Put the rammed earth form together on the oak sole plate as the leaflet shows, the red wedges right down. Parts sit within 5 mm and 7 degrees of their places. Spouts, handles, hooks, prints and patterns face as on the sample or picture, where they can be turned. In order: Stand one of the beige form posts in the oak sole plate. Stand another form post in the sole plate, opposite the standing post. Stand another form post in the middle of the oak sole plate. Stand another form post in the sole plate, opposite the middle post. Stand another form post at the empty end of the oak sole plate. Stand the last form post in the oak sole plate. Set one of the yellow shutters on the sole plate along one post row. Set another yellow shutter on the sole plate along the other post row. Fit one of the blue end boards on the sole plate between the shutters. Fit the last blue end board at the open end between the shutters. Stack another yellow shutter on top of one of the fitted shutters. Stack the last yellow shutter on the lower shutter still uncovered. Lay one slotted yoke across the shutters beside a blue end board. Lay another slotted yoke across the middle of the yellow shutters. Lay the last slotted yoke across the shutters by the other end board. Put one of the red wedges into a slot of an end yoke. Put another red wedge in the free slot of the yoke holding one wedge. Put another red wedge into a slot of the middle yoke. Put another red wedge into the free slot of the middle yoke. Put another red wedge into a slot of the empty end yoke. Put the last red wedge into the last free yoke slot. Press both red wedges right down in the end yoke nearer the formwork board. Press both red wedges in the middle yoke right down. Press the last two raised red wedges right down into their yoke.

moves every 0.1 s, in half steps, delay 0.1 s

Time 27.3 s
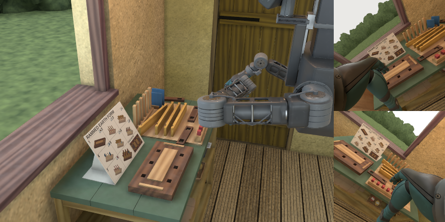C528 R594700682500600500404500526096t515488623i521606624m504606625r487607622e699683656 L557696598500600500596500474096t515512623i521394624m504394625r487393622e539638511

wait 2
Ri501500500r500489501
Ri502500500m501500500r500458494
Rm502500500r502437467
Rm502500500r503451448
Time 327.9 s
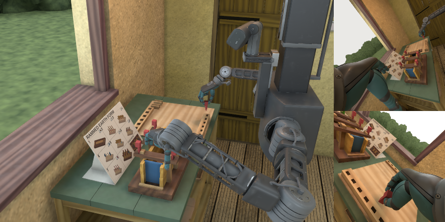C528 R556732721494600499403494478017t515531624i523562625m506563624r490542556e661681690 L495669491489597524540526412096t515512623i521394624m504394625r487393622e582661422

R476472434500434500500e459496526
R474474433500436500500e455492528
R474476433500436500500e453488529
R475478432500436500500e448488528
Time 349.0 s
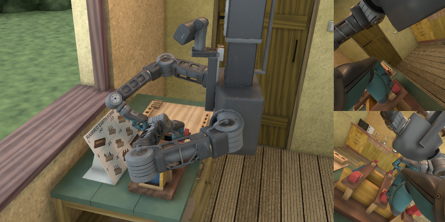C528 R472725618525597493593475473000t521544580i516552626m506543575r490540567e498659680 L514725604514596524449527419000t521456580i517451625m506457575r490460566e480677486

R514534497 L507534493i501508497e497502508
R511522498i500498499 L507522493i501505498e496494509
R509510497i500497499 L506510494i501506498e496492507
R505496496 L505496496i502509497e496486507
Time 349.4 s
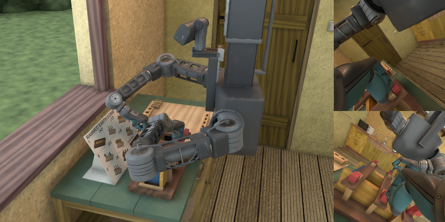C528 R472725617525597494593475473000t521544580i517551625m506543575r490540567e498659680 L514725604513597522449526418000t521456580i517451625m506457575r490460566e480676487

R502474497i501494498 L505476496
R499454494i500498499e505474503 L499454494i500502499
R491452477e494470484 L488454478i499498501
R487466451i500500501 L483466453i499496501
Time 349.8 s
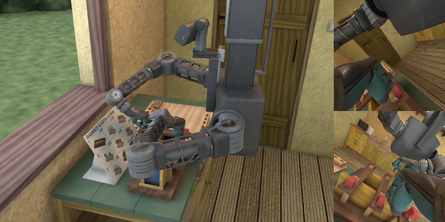C528 R472718615524597494593476473000t521544580i517547624m506543575r490540567e498654679 L514718602513597521449525418000t521456580i518457623m506457575r490460566e480671485

R481484426i500498500 L477482428i499495502
R478496417i500500501 L474494419
R477500418e469506430 L471502419e550506416
R479502425e474504433 L474502426e548502429
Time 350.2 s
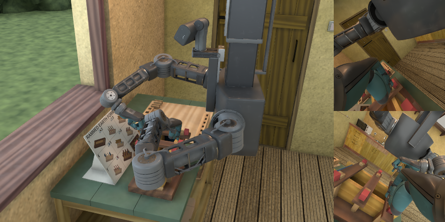C528 R468715599524597495593475473000t521544580i517547624m506543575r490540567e492655666 L509715586513597521449525418000t521456580i517452625m506457575r490460566e489672468

R484502444e483504449 L482502443e540498445
R489502462e490504465 L489502462
R495500482 L494502484
L496502495
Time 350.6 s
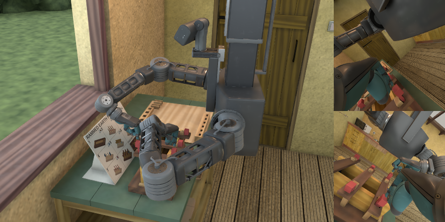C528 R465715590524597495593476473000t521544580i517547624m506543575r490540567e489656657 L506715577513597521449525418000t521456580i517452625m506457575r490460566e495672460

hold
hold
hold
R498506503 L501508498
R495512504 L502516497
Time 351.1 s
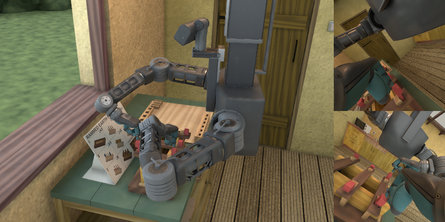C528 R465716590524597494593476473000t521544580i517547624m506543575r490540567e489656658 L506716577513597521449525418000t521456580i517452625m506457575r490460566e495672460

R495512504 L500516496
R498510503 L499512497500498500500
R501514503 L499514497
R502520501 L503518499
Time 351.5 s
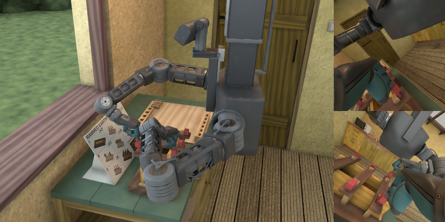C528 R464718591524597494593476473000t521544580i517547624m506543575r490540567e489658658 L506718576513597521449525417000t521456580i517452625m506457575r490460566e496673459

R502524501 L503522499
R504534500i499502501 L503528499
R508540498i499503501 L503532499i500502499
R508540495i499505502 L502534497
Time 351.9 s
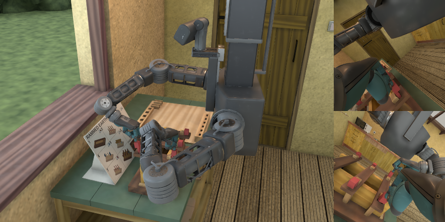C528 R464721591523597494593476473000t521543580i519538620m506543575r490540567e489660657 L507721576513597522449525418000t521456580i517449626m506457575r490460566e497675459

R508540495500500500500e499516497 L502534497
R509548497i498512505e497516493 L504534498i501505499
R516554498i497515507 L506536499
R520558499i497518508 L508538495i501504499
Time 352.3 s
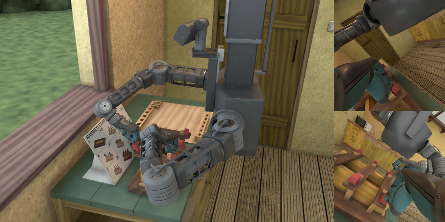C528 R463724591522597495593477472000t521542581i520534619m506543575r490540567e489660657 L506725576513597522449526418000t521456580i517452625m506457575r490460566e497677459

R521556497i496519507 L510538492
R514524497i498512503 L504532493
Li500503499
R510512499i498512503m500500502 Li500502499
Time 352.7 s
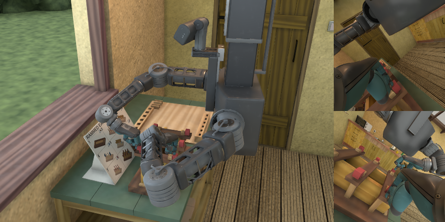C528 R464729591523597494593476473000t521543581i518546624m506543573r490540567e489663657 L506726576513597522450526418000t521456580i518452625m506457575r490460566e497677459

R508502498i498512503 L506524499
R507490497i498513503 L503514499i500502499
R505478496 L502504501i500502499
R502470494e501478498 L500490500i500502499
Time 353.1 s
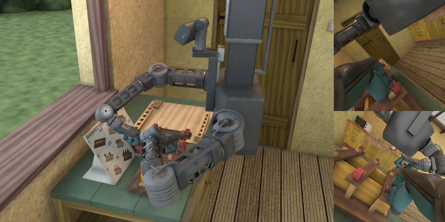C528 R464728591524597494593476473000t521544580i517546624m506544574r490540567e489663657 L507726576514597521449525418000t521456580i517453624m506457575r490460566e497677459

R500462496i498514503e501472498 L497472501i500502499
R500458496 L500462500
R501464498m500500499 L500466500
R501474498i499507501 L500474500
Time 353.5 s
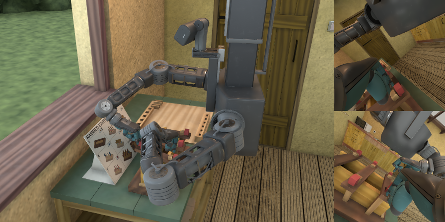C528 R464719590523597495593476473000t521544580i516554626m506544575r490540567e489658657 L507719576513597521449524417000t521457580i518456623m506457575r490460566e496675459

R500486500 L500486500
Ri499505501
Ri499504501
Ri499503501
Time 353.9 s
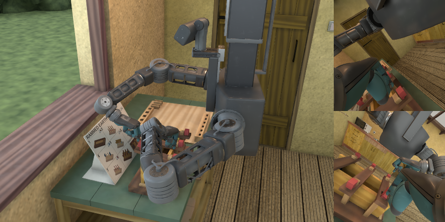C528 R464717590523597494593476473000t521544580i516556627m506544574r490540567e489657657 L507717576513597521449525417000t521457580i518456623m506457575r490460566e496674459

Ri500498500
Ri500497499
Ri500496499
Ri500498499
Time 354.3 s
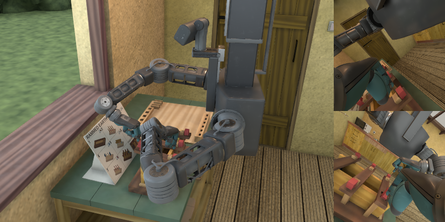C528 R464718590523597494593476473000t521544580i517551625m506544574r490540567e489657657 L507717576513597521449525417000t521457580i518456623m506457575r490460566e496674459

Ri500498499
Ri500497499
R496500502i501497499
R492500502
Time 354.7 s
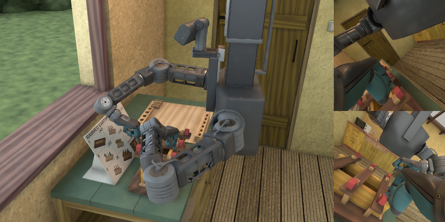C528 R464718590523597495593476473000t521544580i517548624m506544574r490540567e489658657 L507717576513597521449525417000t521457580i518456623m506457575r490460566e496674459

R491496503i500499500
R492492502i499501501
R496486502
R500486500
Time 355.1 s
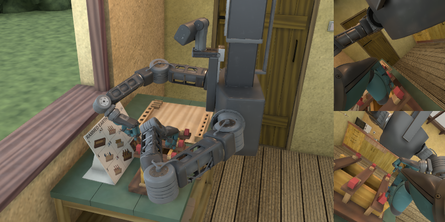C528 R462716591524597494593476473000t521544580i517547624m506544574r490540567e489657656 L507718576513597521449525417000t521457580i518456623m506457575r490460566e496674459

R500490500
hold
hold
hold
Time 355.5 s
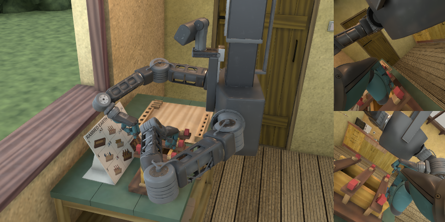C528 R462715591523597494593476473000t521544580i517546624m506544574r490540567e489657657 L507718576513597521449525417000t521457580i518456623m506457575r490460566e496674459

hold
R508508495 L501514506e495498504
R516514489 L503526509500502500500
R520518487e501502503 L505530508
R516516489e500498500 L502524504
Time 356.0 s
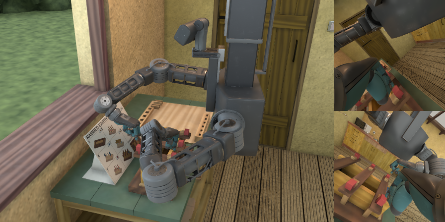C528 R465717589524597495593476473000t521544580i517546624m506544574r490540567e489657657 L507722577513597521449525418000t521457580i518456623m506457575r490460566e495675461

R510518492 L502514501
R505516496
R501510498
R500504500
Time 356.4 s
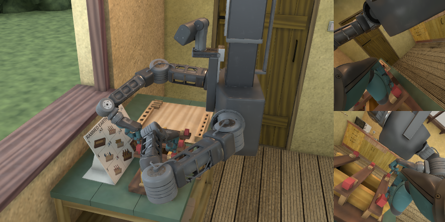C528 R467720588524597495593476473000t521544580i517546624m506544574r490540567e489658657 L507724577513597521449525418000t521457580i518456623m506457575r490460566e495676461

hold
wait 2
R500502500 L498504499502500501500
R500506500 L497510501
R500508500 L500512500
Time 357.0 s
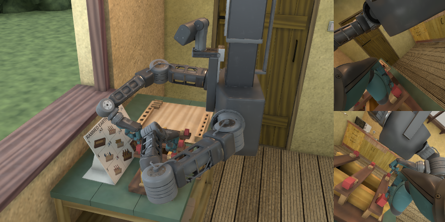C528 R467720588523597494593476473000t521544580i517546624m506544574r490540567e489659657 L507724577513597521448525418000t521457580i518456623m506457575r490460566e495676461

R500510500502500501500 L500510500
R499512502 L501510498i500499500
R501516503 L504510498
R500518504 L505512496i500498501
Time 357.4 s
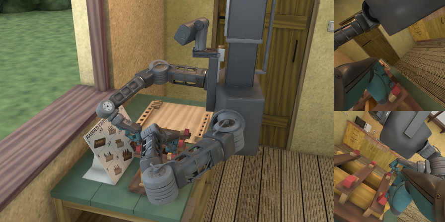C528 R466722588523597495593477473000t521544580i517546624m506544574r490540567e489659657 L507725577513597522448525418000t521457580i518456623m506457575r490460566e496677460

R501526506 L507512497
R502532504 L507514497i499496501
R506536502 L507518497i499495501
R509542501e502512501 L508528495
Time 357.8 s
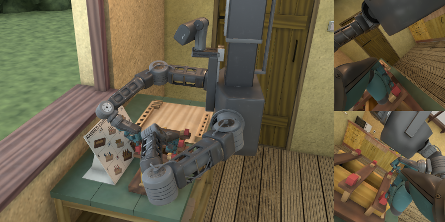C528 R465725589523597495593476473000t521544580i518545623m506544574r490540567e489661657 L507725577512597522448525418000t521456580i518455623m506457575r490460566e496677460

R511546502e500516500 L508538495
R511546505i499504501e500514500 L508540495498500499500i499494502
Ri499504501e501520503
Li499494502
